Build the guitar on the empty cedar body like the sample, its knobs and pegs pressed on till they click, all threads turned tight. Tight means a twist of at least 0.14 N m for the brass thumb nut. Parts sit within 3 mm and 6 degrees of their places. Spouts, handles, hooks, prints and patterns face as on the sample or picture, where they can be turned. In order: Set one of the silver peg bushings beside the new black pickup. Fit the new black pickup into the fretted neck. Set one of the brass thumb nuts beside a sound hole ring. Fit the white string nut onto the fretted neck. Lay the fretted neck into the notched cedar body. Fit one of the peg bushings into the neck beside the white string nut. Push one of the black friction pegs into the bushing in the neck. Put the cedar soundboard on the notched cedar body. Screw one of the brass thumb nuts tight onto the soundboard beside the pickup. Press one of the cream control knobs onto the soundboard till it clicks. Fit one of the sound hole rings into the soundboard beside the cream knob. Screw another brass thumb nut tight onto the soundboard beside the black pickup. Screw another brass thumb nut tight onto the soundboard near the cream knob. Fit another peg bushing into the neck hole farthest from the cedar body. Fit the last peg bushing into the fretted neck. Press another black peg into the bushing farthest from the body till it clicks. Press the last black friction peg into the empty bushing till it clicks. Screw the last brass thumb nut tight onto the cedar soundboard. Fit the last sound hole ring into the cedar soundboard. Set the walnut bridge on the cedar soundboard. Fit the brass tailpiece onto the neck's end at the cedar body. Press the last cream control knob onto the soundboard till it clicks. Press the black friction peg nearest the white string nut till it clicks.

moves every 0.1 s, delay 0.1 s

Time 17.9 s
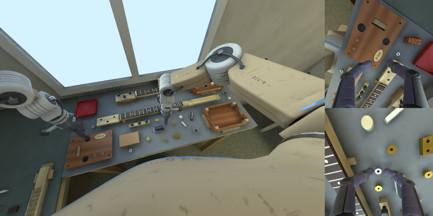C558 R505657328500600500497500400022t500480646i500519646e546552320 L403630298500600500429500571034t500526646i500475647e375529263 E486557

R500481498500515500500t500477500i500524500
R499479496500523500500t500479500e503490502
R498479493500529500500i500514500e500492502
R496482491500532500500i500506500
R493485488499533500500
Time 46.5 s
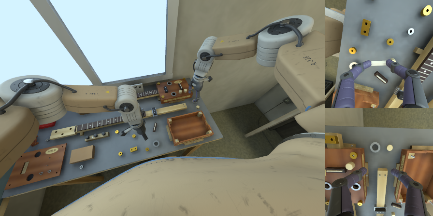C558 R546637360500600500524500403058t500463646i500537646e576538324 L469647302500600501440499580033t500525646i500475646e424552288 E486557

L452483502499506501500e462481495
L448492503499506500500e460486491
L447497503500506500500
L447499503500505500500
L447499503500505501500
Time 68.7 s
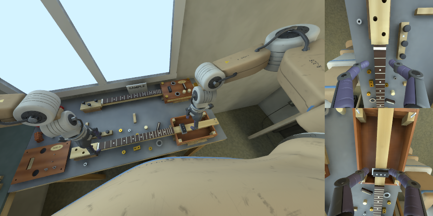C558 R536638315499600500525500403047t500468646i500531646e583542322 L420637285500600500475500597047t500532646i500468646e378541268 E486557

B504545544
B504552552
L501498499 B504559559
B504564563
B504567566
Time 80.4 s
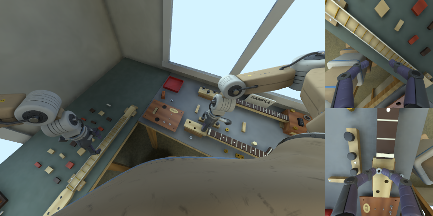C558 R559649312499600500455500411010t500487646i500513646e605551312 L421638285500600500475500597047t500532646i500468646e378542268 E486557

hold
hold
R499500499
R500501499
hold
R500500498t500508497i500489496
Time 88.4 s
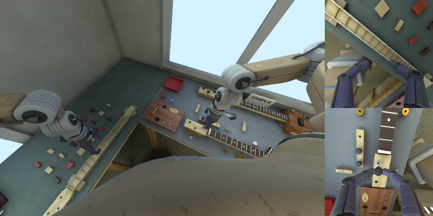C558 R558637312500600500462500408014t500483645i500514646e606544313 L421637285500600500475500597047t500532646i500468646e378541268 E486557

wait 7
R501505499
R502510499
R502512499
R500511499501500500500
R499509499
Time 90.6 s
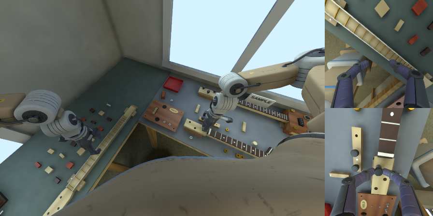C558 R559645312500600501462501408014t500484645i500514646e605549313 L421637286500600500475500597047t500532646i500468646e378541268 E486557

Rt500498500i500502500
R501497499t500498500
R501492499
R500486499t500503501i500501501
R500487499499500500500
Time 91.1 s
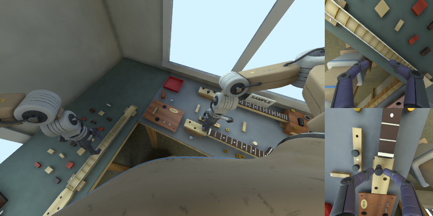C558 R559644312500600501462501408019t500481645i500517646e605549312 L421637285500600500475500597047t500532646i500468646e378541267 E486557

R500490499i500501500
Rt500505500
Rt500505500
R500500499t500505500
R500501499t500505500
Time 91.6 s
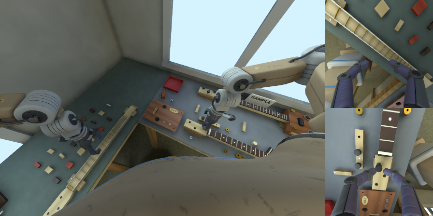C558 R559640312500600500461500408014t500487646i500518646e606546312 L421637286500600500475500597047t500532646i500468646e378541267 E486557

Rt500505500
R500500499t500505500
R499502499t500503499i500495499
R499503498t500507496i500487496
R500504498t500501500i500496500
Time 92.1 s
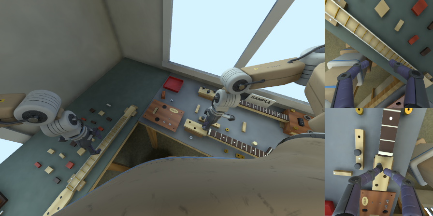C558 R559641313500600500462500408006t500495646i500517646e606547313 L421637285500600500475500597047t500532646i500468646e378541268 E486557

R501505498i500498501
R501506498i500499502
R501508497i500497501
R501509498
R501510499i500495500
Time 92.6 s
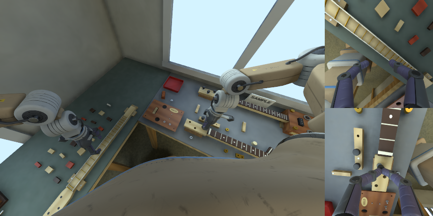C558 R559642313500600500462500408000t500500643i500513646e606548313 L421638286500600500475500597047t500532646i500468646e378542268 E486557

R502510499
hold
Rt500498501i500493497
Rt500503499i500486494
Rt500506497i500480491
R502511498
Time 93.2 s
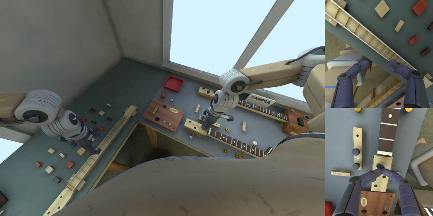C558 R559643313500600500462500408000t500500642i500513646e606548313 L421638286500600500475500597047t500532646i500468646e379542268 E486557

R502511498
hold
hold
R502512498
R502513498
hold
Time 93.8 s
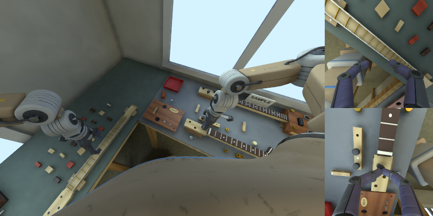C557 R559643313500600500462500408000t500500641i500513645e606548314 L421638286500600500475500597047t500532646i500468646e379542268 E486557

hold
R503506498
R503498498t500505499i500482493
R502486498t500492503i500495498
R497476499t500468506i500522503e498483504
R481476506501501500500t500457504i500540502e481479514
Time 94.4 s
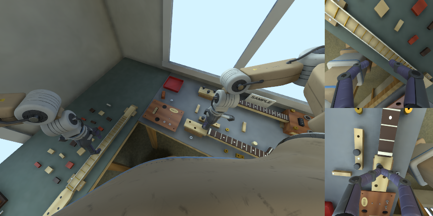C558 R559640312500600500462500408000t500498643i500510645e606547312 L421637286500600500475500597047t500532646i500468646e378541267 E486557

R465483515t500458500i500540501e465484521
R455491521500502500500t500475498i500526499e454491522
R452496523
R453498522500502500500
R453498522
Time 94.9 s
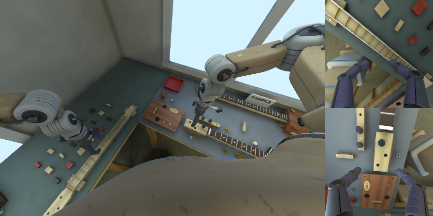C558 R542633321500600500459500409085t500448646i500550647e589540321 L421637285500600500475500597047t500532646i500468646e378541267 E486557

R453499521501502501500
R452499522501502501500
R454500522
R455501522501501500500
R460506519501502500500
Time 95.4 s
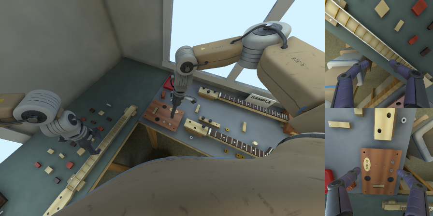C558 R514634334500600500457500410087t500448646i500551647e558541324 L421637285500600500475500597047t500532646i500468646e378541267 E486557

R466511516
R477516511501501501500
R485519508501501501500
R493518504
R498515501
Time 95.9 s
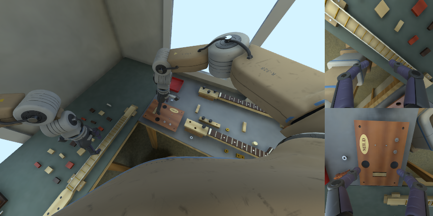C558 R500640341500600500454500411087t500448646i500551647e543546320 L421637285500600500475500597047t500532646i500468646e379541267 E486557

R501510500
R502505499
R502501499
hold
hold
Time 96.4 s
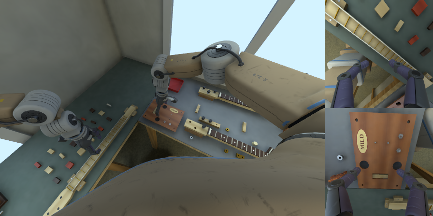C558 R499646342500600500454500411087t500448646i500551647e541550319 L421637285500600500475500597047t500532646i500468646e379541267 E486557

hold
hold
hold
R503499498
hold
hold
R502498499
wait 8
R500504496
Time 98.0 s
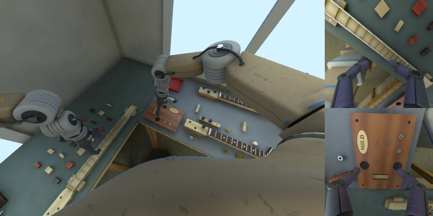C558 R499646342500600500454500411087t500448646i500551647e541550319 L421637285500600500475500597047t500532646i500468646e379541267 E486557

R499510494500499500500
R500514494
R501515496
R502514498
R502512498
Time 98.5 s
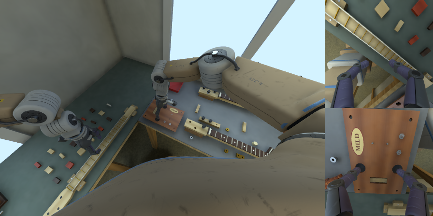C558 R499651340500600500455500411087t500448646i500551647e539554317 L421637285500600500475500597047t500532646i500468646e379541267 E486557

R501509498
R501507498
R502505499
R502503499
R502501499
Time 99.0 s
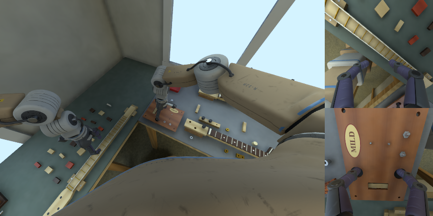C558 R499657340500600500455500411087t500448646i500551647e537558315 L421637285500600500475500597047t500532646i500468646e379541267 E486557

hold
hold
Rt500508500i500495500
Rt500514500i500489500
Ri500488500
Rt500498500i500497500
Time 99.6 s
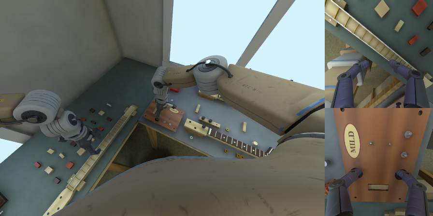C558 R499658340500600500455500411077t500454646i500547647e537558315 L421637285500600500475500597047t500532646i500468646e379541267 E486557

Rt500510499i500478498
Rt500524495i500460491
Rt500533492i500453485
Ri500454486
Rt500537490i500450483
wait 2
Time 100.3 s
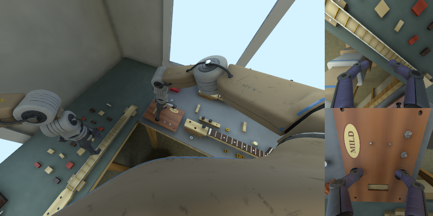C558 R499658340500600500455500411070t500457646i500544647e537558315 L421637285500600500475500597047t500532646i500468646e379541267 E486557

Rt500535491
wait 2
R501492498
R501484498
R502475499
R503469499
R502467498
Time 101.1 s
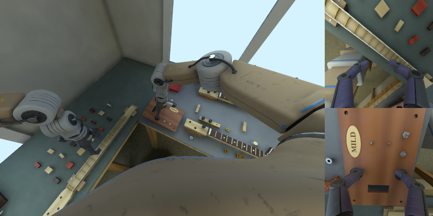C558 R498652340500600501455500411070t500457646i500544647e539554317 L421637285500600500475500597047t500532646i500468646e379541267 E486557

R502469498e504477505
R502473499e500481504
R502480499
R501487498
R501491499
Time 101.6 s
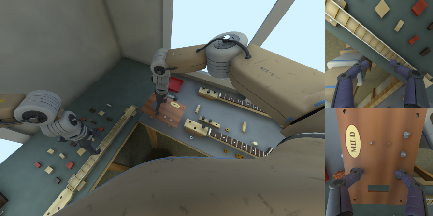C558 R499638340500600501455500411070t500457646i500544647e543545320 L421638285500600500475500597047t500532646i500468646e379542267 E486557

R502495499
hold
hold
hold
B500499498
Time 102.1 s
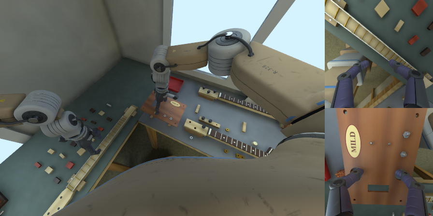C558 R498636340500600500455500411070t500457646i500544647e543543320 L421638285500600500475500597047t500532646i500468646e379542267 E486557

B500496489
B501491477
B501487465
B501482454
B501478445
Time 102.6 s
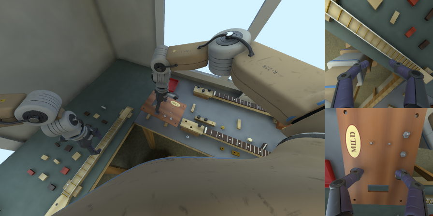C558 R499636341500600500455500411070t500457646i500544647e545543321 L422638286500600500475500597047t500532646i500468646e380542268 E486557

B502475437
B501473429
B501471425
B501469420
B501469420
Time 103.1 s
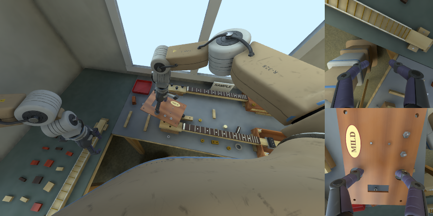C558 R499636340500600500455500411070t500457646i500544647e544543320 L421638285500600500475500597047t500532646i500468646e379542267 E486557

B501470422
B501470425
B501473430
B501476439
B501479446
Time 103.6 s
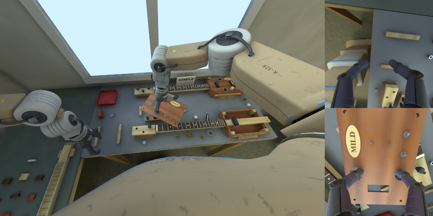C558 R498636340500600500455500411070t500457646i500544647e543543320 L421637285500600500475500597047t500532646i500468646e378541267 E486557

B501483456
B501487467
B501492480
B500497491
hold
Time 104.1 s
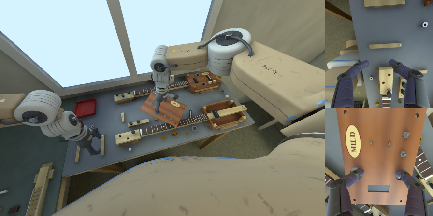C558 R498636340500600500455500411070t500457646i500544647e542543320 L421637285500600500475500597047t500532646i500468646e378542267 E486557

hold
hold
hold
hold
R508498499500499500500
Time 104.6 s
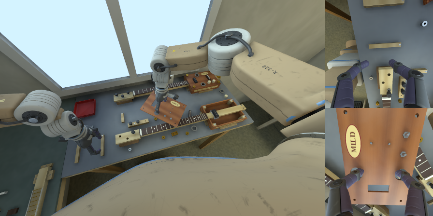C558 R499636340500600500455500411070t500457646i500544647e543543320 L421638285500600500475500597047t500532646i500468646e379542267 E486557

R515498498500498500500
R522499498500497500500
R529499498500495500500
R536499499499492499500
R541499499499491499500
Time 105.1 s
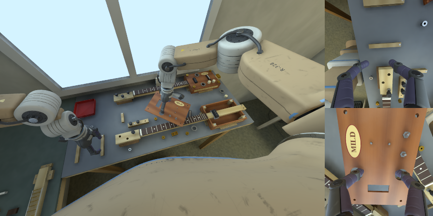C558 R507636340500600500459500409070t500457646i500544647e552543323 L421638285500600500475500597047t500532646i500468646e379542267 E486557

R546499498499490499500
R548499498500490499500
R550499498500489498500
R550499498499489498500
R550499499499489499500
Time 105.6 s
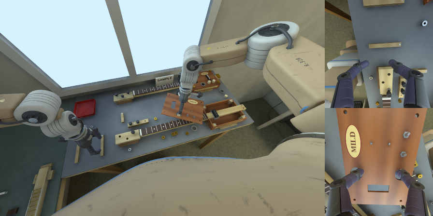C558 R530637340502600500477501403070t500457646i500544647e573541324 L421638285500600500475500597047t500532646i500468646e378542267 E486557

R549499498499490499500e537493492
R549500498500490498500e532493492
R548499498500490498500
R549499498500489498500
R549499498500489498500
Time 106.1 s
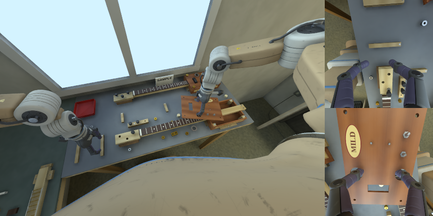C558 R556637340504600500496500400070t500457646i500544647e593538320 L421638285500600500475500597047t500532646i500468646e378542267 E486557

R549499498500489499500
R546499498500490499500
R543500498500491498500
R540501498500491498500
R533503499500493499500
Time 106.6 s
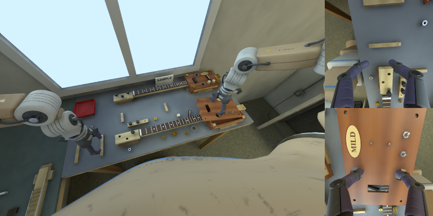C558 R581638339506600501515500401070t500457646i500544647e610537310 L421638285500600500475500597047t500532646i500468646e378542267 E486557

R527504499500494499500
R519506498501495499500
R512507498501496499500
R506506499e500508500
R502503499e499508501
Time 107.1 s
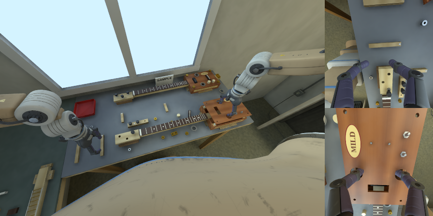C558 R595642339507600502527500404070t500457646i500544647e616539305 L421638285500600500475500597047t500532646i500468646e378542267 E486557

hold
hold
hold
hold
hold
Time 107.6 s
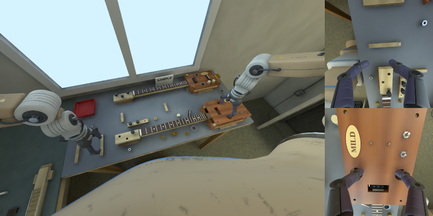C558 R595643339508600502526500404070t500457646i500544647e617540304 L421637285500600500475500597047t500532646i500468646e378542267 E486557

R498498499
hold
hold
hold
hold
hold
